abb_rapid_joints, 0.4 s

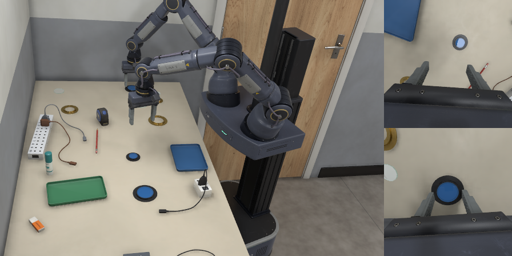R joints 32 35 -22 94 -1 37 55, 356 -535 31, 0 0 -100, 97 -23 0, 58. L joints -23 55 10 71 -28 67 -47, 528 -34 157, 0 0 -100, 100 0 0, 80. Torso joints 510. Base. Camera 1136 1227 1058, -47 -69 -55, -87 48 13
T_ROB_R: MoveAbsJ [31.6,35.4,-22.4,94.3,-0.7,36.9,55.4], vmax, fine, tool0;
T_ROB_R: g_MoveTo 58.0;
T_ROB_L: MoveAbsJ [-23.1,55.0,9.8,70.8,-27.7,67.5,-46.7], vmax, fine, tool0;
T_ROB_L: g_MoveTo 79.9;
Set_torso [509.8];
Set_base [0.0,0.0,0.0];

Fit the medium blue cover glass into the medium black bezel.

T_ROB_R: MoveAbsJ [26.1,22.3,-24.0,98.0,-6.3,46.4,59.8], vmax, fine, tool0;
T_ROB_R: g_MoveTo 85.7;
Set_base [-0.1,-0.1,0.0];
